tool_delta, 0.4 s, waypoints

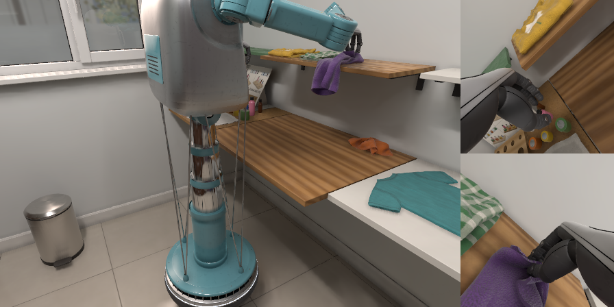R 520 130 1298, 30 94 17, 82 -34 47, 2, tips 10 30 124, 21 46 124, 4 50 127. L 62 195 1617, 0 100 0, -87 0 -50, 29, tips 15 -25 124, 21 -69 125, 4 -69 125. Base. Camera 1328, -1 41 91, 100 2 0

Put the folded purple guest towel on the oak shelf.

R500500501500500500498t509541481i496476486m501484490 Lt500501500i500499500m500500500 B500500500
